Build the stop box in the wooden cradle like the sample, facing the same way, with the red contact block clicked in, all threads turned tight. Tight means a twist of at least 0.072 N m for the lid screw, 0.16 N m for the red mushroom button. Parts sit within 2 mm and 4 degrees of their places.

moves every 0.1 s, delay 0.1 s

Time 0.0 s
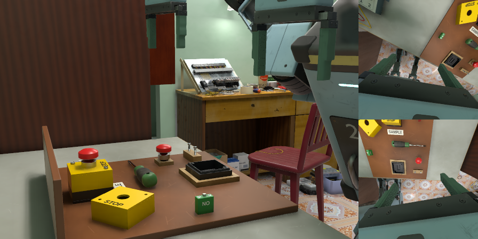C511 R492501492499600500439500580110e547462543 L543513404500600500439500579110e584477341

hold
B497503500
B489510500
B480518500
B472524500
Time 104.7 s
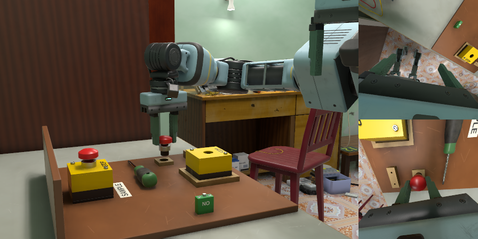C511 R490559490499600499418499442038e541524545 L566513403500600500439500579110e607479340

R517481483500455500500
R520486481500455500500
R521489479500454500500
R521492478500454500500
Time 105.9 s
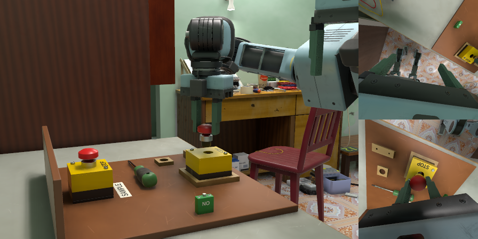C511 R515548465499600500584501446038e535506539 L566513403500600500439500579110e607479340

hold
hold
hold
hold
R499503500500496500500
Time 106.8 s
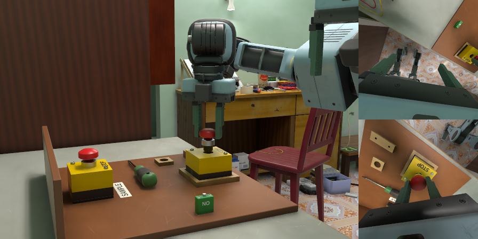C511 R516551464499600500592501461038e534506539 L566513403500600500439500579110e607479340

R500509500
R500508500
R500505500
hold
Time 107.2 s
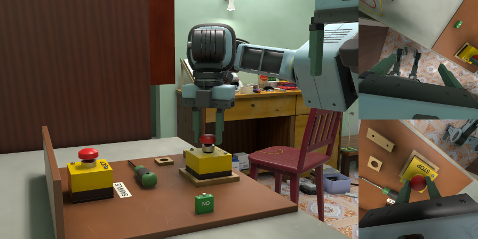C511 R516554464499600500593501463039e534507539 L566513403500600500439500579110e607479340

hold
R500502500500523500500
R500502500500546500500
R500502500500555500500
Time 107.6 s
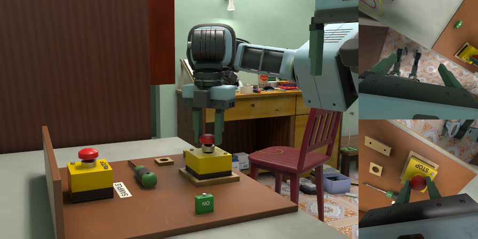C511 R516554464499600500582501443038e534507539 L566513403500600500439500579110e607479340

R500502500500557500500
R500502500500557500500
R500502500500556500500e499505501
R500502500500556500500
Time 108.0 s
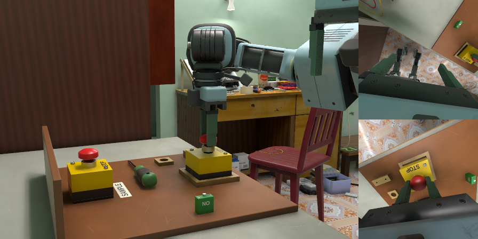C511 R516554464499600500513500401038e534506539 L566513403500600500439500579110e607479340

R500501500500556500500
R500501500500557500500
R500501500500557500500
R500501500500556500500
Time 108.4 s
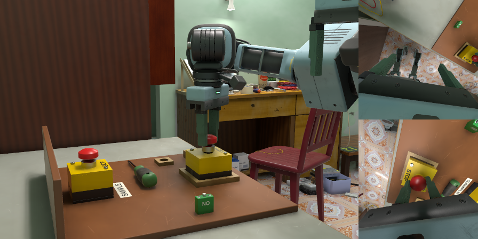C511 R516554464499600500435499424038e534507539 L566513403500600500439500579110e607478340

R500501500500556500500
R500501500500556500500
R500501500500556500500
R500501500500556500500
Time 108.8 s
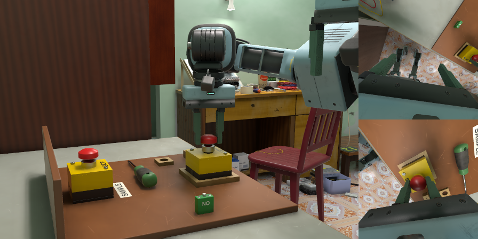C511 R516554464499600500400499498038e534507539 L566513403500600500439500579110e607478340

R500501500500555500500
R500501500500555500500
R500501500500556500500
R500501500500557500500
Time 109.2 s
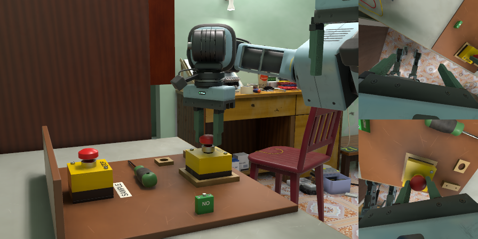C511 R516554464499600500431500572038e534507539 L566513403500600500439500579110e607478340

R500500500500556500500
R500500500500556500500
R500500500500555500500e499503500
R500500500500555500500
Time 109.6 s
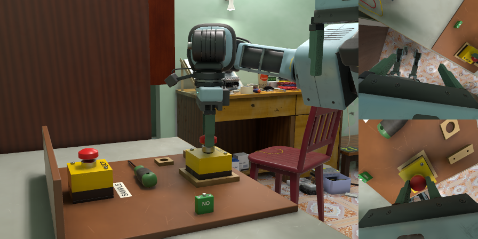C511 R516554464499600500507500600038e535506539 L566513403500600500439500579110e607478340

R500500500500556500500
R500500500500556500500
R500500500500555500500
R500500500500555500500
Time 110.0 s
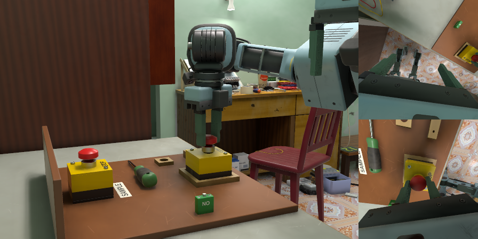C511 R516554464499600500579501561038e534507539 L566513403500600500439500579110e607478340

R500500500500552500500
R500500501500533500500
R500500501500511500500
hold
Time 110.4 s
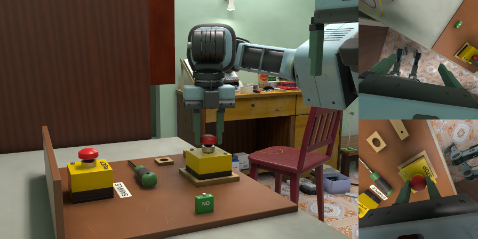C511 R516554464499600500600501506038e534506539 L566513403500600500439500579110e607478340

R500500500
R500500500500500500510
hold
hold
